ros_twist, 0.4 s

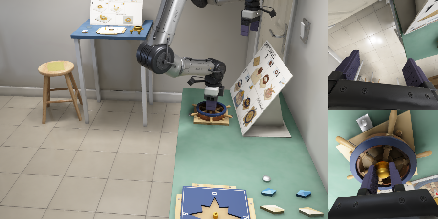R 135 -118 52, 0 0 -100, 23 97 1, 27. L 320 240 279, 0 -1 -100, -56 -83 1, 94. Base. Camera 28 -1455 770, -6 87 -49, 100 7 0

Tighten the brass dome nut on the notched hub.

right_twist: {linear: {x: 0.000, y: -0.001, z: 0.000}, angular: {x: 0.00, y: 0.00, z: -2.19}}
right_gripper: {position: 0.000}
left_twist: {linear: {x: 0.000, y: 0.000, z: 0.000}, angular: {x: 0.00, y: 0.00, z: 0.00}}
left_gripper: {position: 0.094}
cmd_vel: {linear: {x: 0.000, y: 0.000}, angular: {z: 0.000}}
